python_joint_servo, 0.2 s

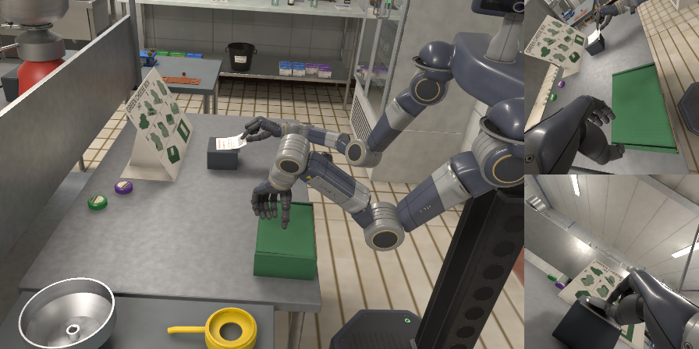R joints 27 31 39 50 84 -69 -108, 603 -459 103, 85 15 -50, 49 8 86, 0, tips 15 42 124, 17 53 125, 6 44 72, -10 40 64, -21 39 58. L joints -12 45 10 81 17 -114 -54, 520 98 167, -10 18 -98, -38 90 21, 47, tips 15 -16 124, 21 -78 125, 4 -78 125, -13 -79 121, -28 -80 109. Torso joints 609. Base. Camera 628 972 840, -6 -85 -53, -100 3 6
right.servo_j([0.472, 0.547, 0.673, 0.869, 1.463, -1.205, -1.881])
right.gripper.move(0.000)
right.move_thumb(0.015, 0.042, 0.124)
right.move_index(0.017, 0.053, 0.125)
right.move_middle(0.006, 0.044, 0.072)
right.move_ring(-0.010, 0.040, 0.064)
right.move_little(-0.021, 0.039, 0.058)
left.servo_j([-0.207, 0.790, 0.171, 1.412, 0.297, -1.983, -0.936])
left.gripper.move(0.047)
left.move_thumb(0.015, -0.016, 0.124)
left.move_index(0.021, -0.078, 0.125)
left.move_middle(0.004, -0.078, 0.125)
left.move_ring(-0.013, -0.079, 0.121)
left.move_little(-0.028, -0.080, 0.109)
torso.move(0.609)
base.move(0.000, 0.000, 0.000)

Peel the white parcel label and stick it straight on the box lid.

right.servo_j([0.447, 0.537, 0.659, 0.995, 1.437, -1.188, -1.760])
right.gripper.move(0.001)
right.move_thumb(0.016, 0.052, 0.121)
right.move_index(0.018, 0.045, 0.121)
right.move_middle(0.006, 0.044, 0.069)
right.move_ring(-0.010, 0.040, 0.061)
right.move_little(-0.020, 0.040, 0.056)
left.move_thumb(0.015, -0.015, 0.124)
left.move_middle(0.004, -0.077, 0.125)
